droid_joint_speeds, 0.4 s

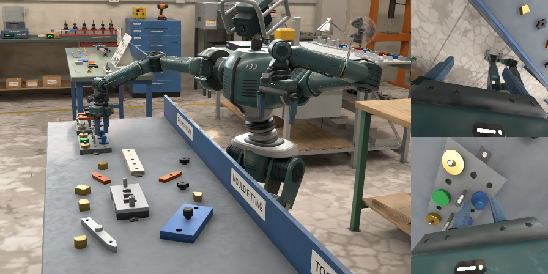R joints 100 84 -115 84 -87 74 -108, 390 -563 54, 1 0 -100, -96 -29 -1, 43. L joints 148 77 -123 117 -69 105 -140, 339 359 285, 0 0 -100, 0 -100 0, 110. Torso joints 446. Base. Camera 1603 1337 666, -67 -69 -27, -72 69 2

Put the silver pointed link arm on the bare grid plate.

[0.21, 0.08, 0.26, 0.08, -0.06, 0.46, 0.01, 0.61, 0.00, 0.00, 0.00, 0.00, 0.00, 0.00, 0.00, 0.00, 0.000, 0.000, 0.000, 0.000]
